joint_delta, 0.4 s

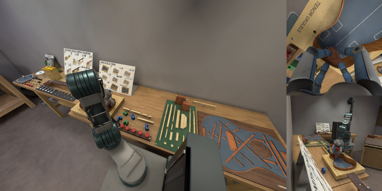R joints 21 20 8 116 11 52 39, 442 -320 91, -4 -12 -99, 2 -99 12, 39, tips 0 -28 157, 36 0 158, 0 30 158, -36 0 158. Torso joints 576. Base. Head -69 43. Camera -31 85 694, 26 -68 -68, -94 -35 0

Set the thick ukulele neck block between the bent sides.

R500504489514500491497485t500507497i499500500m500489496r500500500 B500500500 E500500
